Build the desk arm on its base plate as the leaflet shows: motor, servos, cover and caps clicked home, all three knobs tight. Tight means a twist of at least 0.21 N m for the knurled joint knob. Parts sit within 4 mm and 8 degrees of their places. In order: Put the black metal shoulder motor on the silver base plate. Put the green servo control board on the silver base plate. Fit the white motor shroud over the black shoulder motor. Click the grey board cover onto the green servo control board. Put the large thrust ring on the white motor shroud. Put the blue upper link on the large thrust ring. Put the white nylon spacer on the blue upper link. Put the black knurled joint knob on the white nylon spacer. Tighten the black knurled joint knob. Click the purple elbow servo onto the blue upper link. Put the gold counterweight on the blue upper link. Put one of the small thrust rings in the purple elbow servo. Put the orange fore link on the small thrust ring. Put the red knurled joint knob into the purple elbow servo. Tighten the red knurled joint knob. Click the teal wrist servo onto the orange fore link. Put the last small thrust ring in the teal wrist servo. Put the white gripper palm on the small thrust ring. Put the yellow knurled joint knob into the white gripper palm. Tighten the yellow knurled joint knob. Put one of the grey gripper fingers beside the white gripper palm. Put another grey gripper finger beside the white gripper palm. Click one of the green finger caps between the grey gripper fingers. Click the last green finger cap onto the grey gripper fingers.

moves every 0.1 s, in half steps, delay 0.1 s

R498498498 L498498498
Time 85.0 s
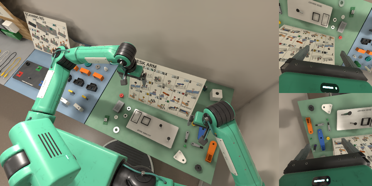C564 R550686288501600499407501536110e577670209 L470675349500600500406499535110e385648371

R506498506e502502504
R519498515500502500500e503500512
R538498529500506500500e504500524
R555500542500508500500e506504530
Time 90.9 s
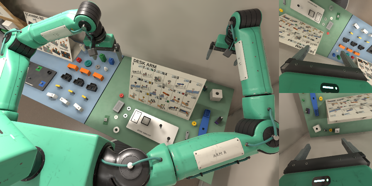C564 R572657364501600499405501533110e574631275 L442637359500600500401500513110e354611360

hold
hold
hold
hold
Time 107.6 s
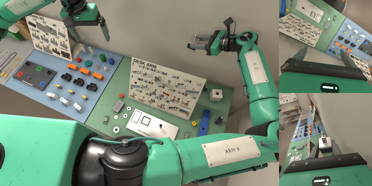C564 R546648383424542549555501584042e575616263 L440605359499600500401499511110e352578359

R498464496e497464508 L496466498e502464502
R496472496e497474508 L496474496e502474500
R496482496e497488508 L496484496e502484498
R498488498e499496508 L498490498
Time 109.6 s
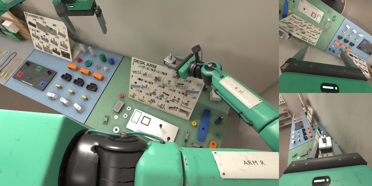C564 R512658360438541567573500568042e578598243 L440599359499600500401499511110e352572359

R434560447500526500500
R440568448500528500500
R444576446500532502500
R450576445502538502500
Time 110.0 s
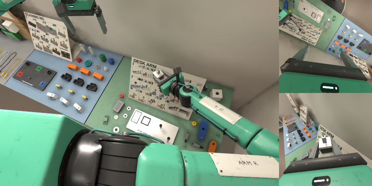C564 R499672349452541578585500552042e575612238 L440599359499600500401499511110e352572359

R456578443502542500500
R459578439500544500500
R465578436500548500500
R467580434500550500500e387626410
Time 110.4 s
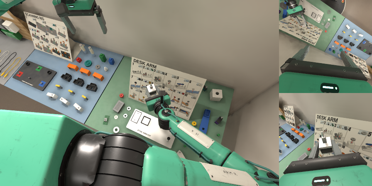C564 R491689337478541589597500524042e561638224 L440598359499600500401499511110e352572359

R469582432500552502500e369616407
R471582432500552502500
R469584432502552500500
R471582438502548500500
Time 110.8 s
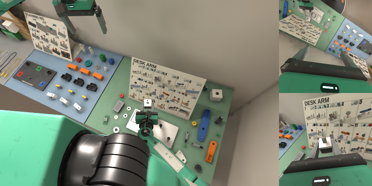C564 R486706324513541591599501486042e533659205 L440598359499600500401499511110e352572359

R474578442500542500500
R479562457500530500500
R486544473500520500500
R493524486500510500500
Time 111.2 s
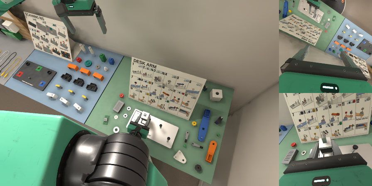C564 R481721313537540584592500460042e514666199 L440598359499600500401499511110e352572359

hold
hold
hold
hold
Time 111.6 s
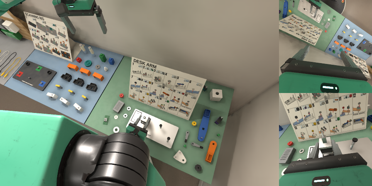C564 R481724312539541583590501457042e512667199 L440599359499600500401499511110e352572359

R500500498
R502502498
R502504498
R500506498
